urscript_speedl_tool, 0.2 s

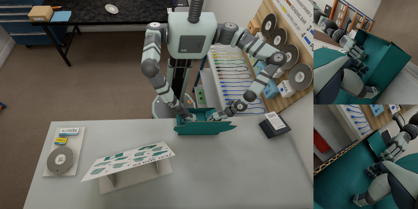R 221 1000 441, 0 99 -16, 100 -1 -6, 62, tips 11 3 104, 16 78 105, 3 76 105, -11 77 102. L 372 971 434, -8 97 -22, 100 9 2, 45, tips 12 -10 104, 17 -67 105, 4 -68 105, -11 -68 102. Base. Camera 1874, 0 86 50, 100 0 0

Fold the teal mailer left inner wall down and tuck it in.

speedl(in_tool([0.000, 0.000, 0.000, 0.00, 0.00, 0.00]), a=5) # right
rq_move(65) # right
set_thumb([0.000, 0.000, 0.000]) # right
set_index([0.000, 0.000, 0.000]) # right
set_middle([0.000, 0.000, 0.000]) # right
set_ring([0.000, 0.000, 0.000]) # right
speedl(in_tool([0.005, -0.003, 0.008, -0.19, 0.00, 0.04]), a=5) # left
rq_move(158) # left
set_thumb([0.000, 0.000, 0.000]) # left
set_index([0.004, -0.006, -0.001]) # left
set_middle([0.000, 0.000, 0.000]) # left
set_ring([0.000, 0.000, 0.000]) # left
set_base([0.000, 0.000, 0.00])
